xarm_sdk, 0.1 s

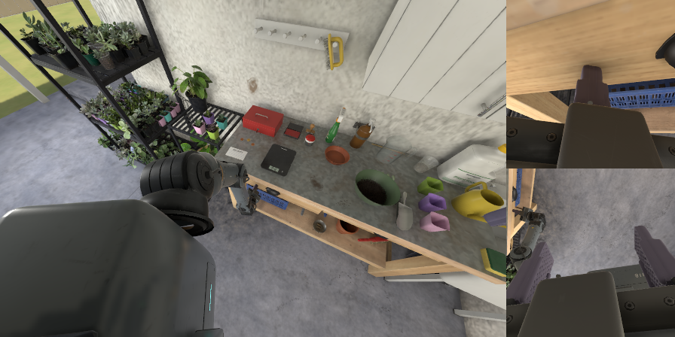R 388 49 882, 0 0 -100, 0 -100 0, 94. L 222 609 26, 31 87 -38, 74 -47 -48, 0. Base. Camera 165 71 1020, 4 57 -82, 100 -8 0
right.set_servo_cartesian([387.8, 49.0, 882.0, 179.9, 0.1, 0.0])
right.set_gripper_position(850)
left.set_servo_cartesian([221.8, 609.1, 26.1, -128.4, -52.4, 12.8])
left.set_gripper_position(0)
base.move(0.0, 0.0, 0.0)

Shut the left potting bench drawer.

right.set_servo_cartesian([388.7, 50.4, 882.7, 180.0, 0.0, 0.0])
left.set_servo_cartesian([237.8, 634.9, 30.0, -127.9, -52.9, 12.3])
